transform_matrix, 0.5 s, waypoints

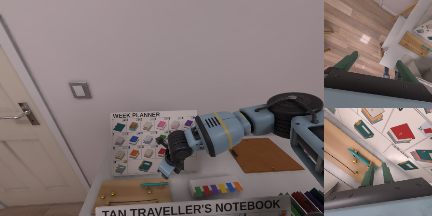R 482 -142 69, 21 12 -97, 59 -81 3, 24. L 451 345 350, 0 0 -100, 0 -100 0, 110. Base. Camera 189 -28 564, 83 -27 -49, -31 -95 0
right matrix: 0.782 0.586 0.212 0.482 0.576 -0.809 0.115 -0.142 0.239 0.032 -0.970 0.069; gripper: 0.024
left matrix: 1.000 0.000 -0.001 0.451 0.000 -1.000 0.001 0.345 -0.001 -0.001 -1.000 0.350; gripper: 0.110
base: 0.000 0.000 0.000

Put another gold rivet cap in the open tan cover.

right matrix: 0.569 0.813 0.128 0.497 0.793 -0.583 0.176 0.056 0.218 0.002 -0.976 0.054
left matrix: 1.000 0.000 0.000 0.451 0.000 -1.000 0.000 0.345 0.000 0.000 -1.000 0.350
